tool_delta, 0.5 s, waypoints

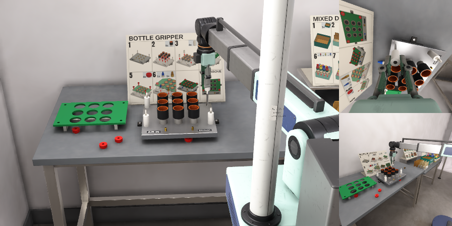R 123 779 1689, 0 100 0, 28 0 -96, 21. Camera 923, -1 48 88, 100 3 0

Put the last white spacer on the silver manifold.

R500500513500500500490
